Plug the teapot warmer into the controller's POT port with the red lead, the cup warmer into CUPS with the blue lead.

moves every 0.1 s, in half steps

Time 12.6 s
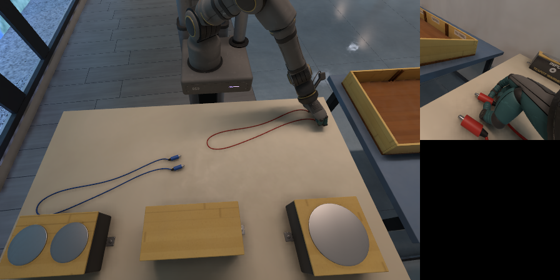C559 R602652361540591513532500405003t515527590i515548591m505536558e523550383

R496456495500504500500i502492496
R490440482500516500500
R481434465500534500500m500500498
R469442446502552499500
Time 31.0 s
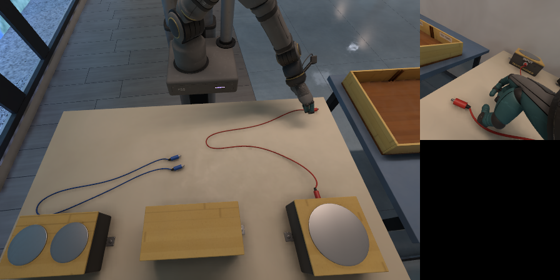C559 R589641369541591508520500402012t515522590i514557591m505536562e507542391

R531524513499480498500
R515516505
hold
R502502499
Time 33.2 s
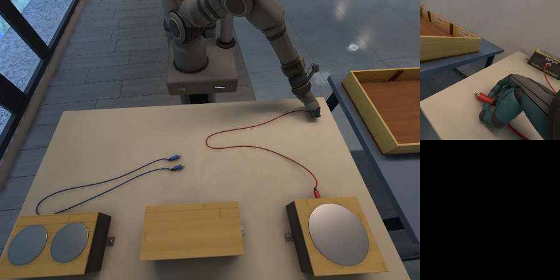C559 R598652372540591513530500404005t515525590i515550592m505536562e516553386

Rt501506496i501495496m500500497
Rt501507497i501494497
Rt501508497i501493497m500500497
R499494498m500500497
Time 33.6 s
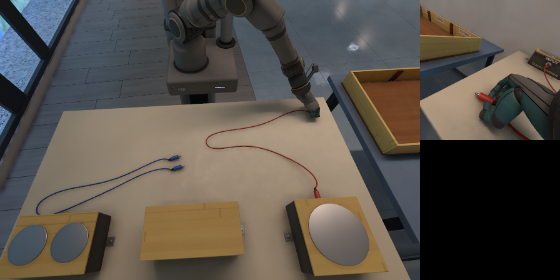C559 R598653372540591513530500404003t515527589i515549591m505536558e516553386

R499490498i501493497
R497474497m500500497
R490456496500504500500
R467438483500512500500
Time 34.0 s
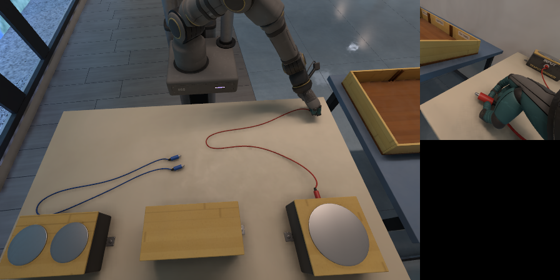C559 R598649372540591512529500404003t515527589i515549591m505536555e515551387

R436432466500528500500m500501498
R401438444500542500500
R373452429500554500500
R354466420500562500500
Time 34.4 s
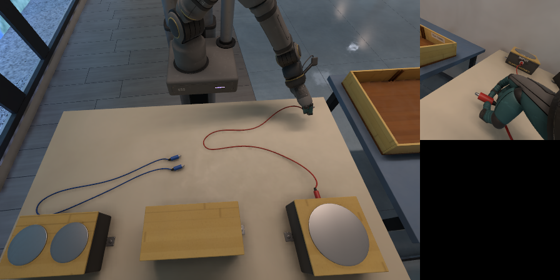C559 R583639363543590504508500400003t515527589i515549591m505537553e507541391

R345476415498566501500
R343480414498568501500
R343484414499568503500
R342486412501568502500
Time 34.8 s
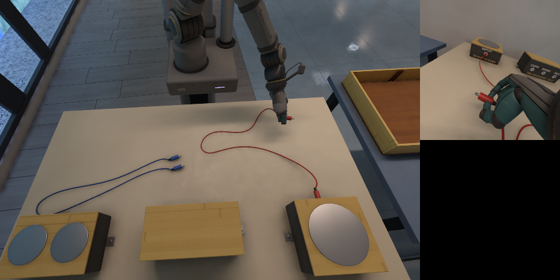C559 R559636350541590488473500404003t515527589i515549591m505537553e498535394

R342488412501566502500
R342492412500564500500
R343496414500562500500
R343500414500560500500
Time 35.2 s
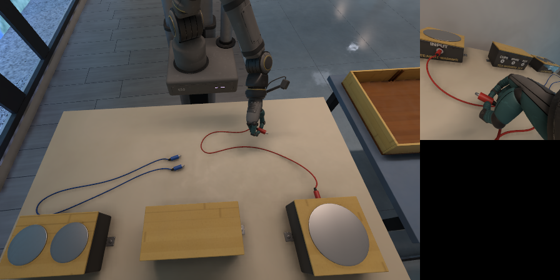C559 R535635336535590475442500419003t515527589i515549591m505537553e492532395

R343504414501558502500
R345508413501556502500
R345510413501554502500
R345512413498552501500
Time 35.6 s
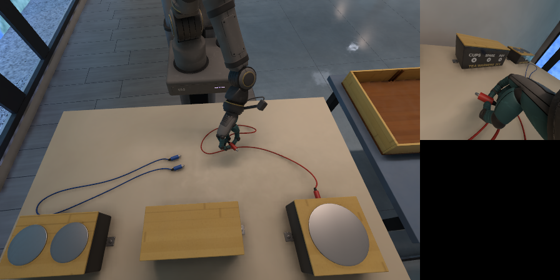C559 R514636324527591468422501437003t515527589i515549591m505537553e488532392

R344512411498552501500
R345512413498552501500
R346512412500552500500
R353512412500550500500
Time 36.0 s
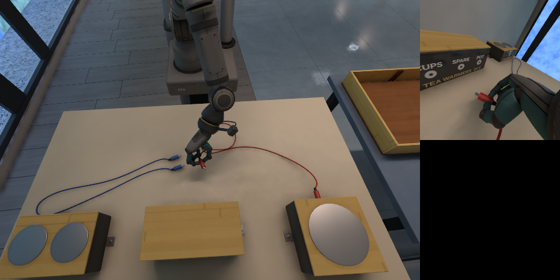C559 R490638310517591461408500461003t515527589i515549591m505537553e483536385

R363514410500548500500
R383516412500544500500
R410518419498538501500
R442518433498528501500
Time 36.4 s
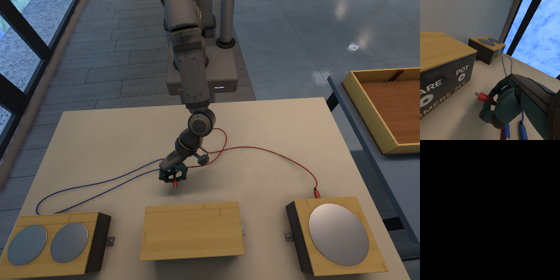C559 R468641294506591458401500487003t515527589i515549591m505537553e479543375

R468516450498518501500t500507498i501492496m500501499
R487510469500510500500
R495506483
hold
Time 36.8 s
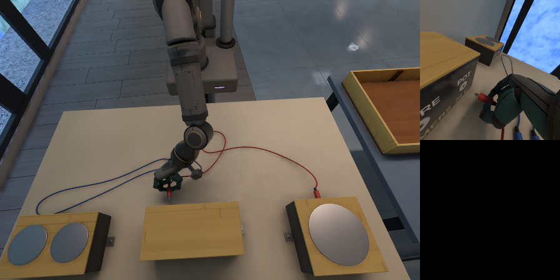C559 R466643289503591458400500493004t514527590i515548591m505538552e478549370

hold
hold
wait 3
R501498487498508501500
R501498476498516501500
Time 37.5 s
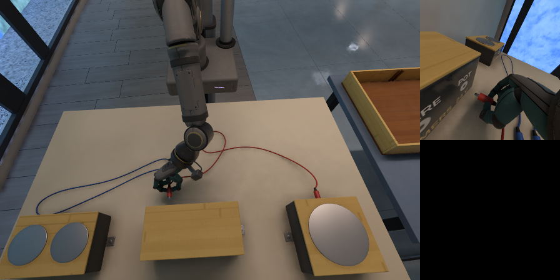C559 R466643289503591458400500493004t514527590i515548591m505538552e478550370

R501498467498516501500
R501500467
R501498471
R499498477
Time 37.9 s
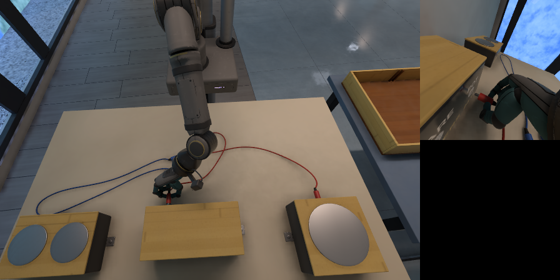C559 R466643284500590457400500501004t514527590i515548591m505538552e479554367

R499498483
hold
R500500494
hold
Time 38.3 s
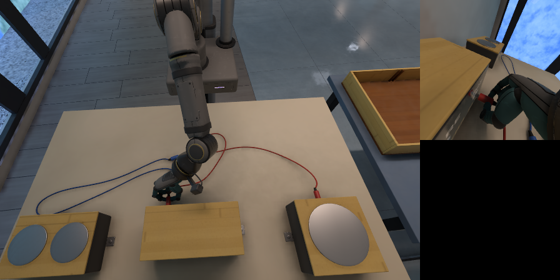C559 R466643282500590457400500501004t514527590i515548591m505538552e479555366

hold
Rt502508497
hold
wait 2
Rt503514493i503488492m500499501
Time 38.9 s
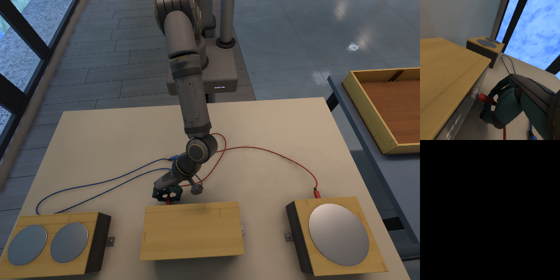C559 R466643282500590457400500501003t514527590i515548591m505538552e479556366

R500500496t504521487i504481486
R501498493t505522486i505480485m500500501
R504498490t505523486i505479485
R505498485
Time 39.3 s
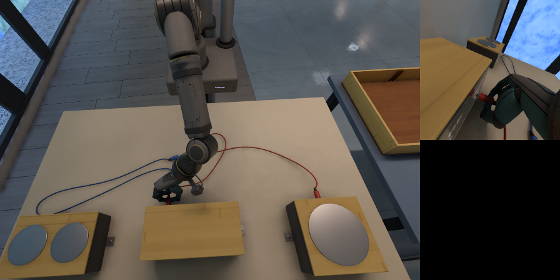C559 R466643281499590457400500501002t514528590i515548591m505538553e479556365

R505498481m500500499
R504498479i505479484
R503498477500498500500
R504500479
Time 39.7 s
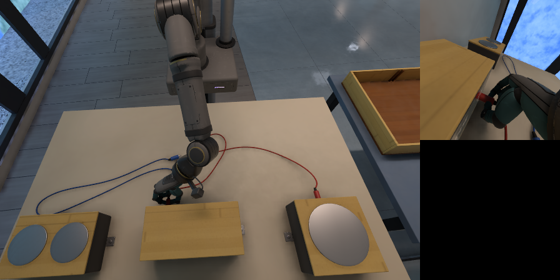C559 R466643279499590457400500501002t513529590i515548591m505538553e479557365

R503500481
hold
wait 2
R502498495
R501498502
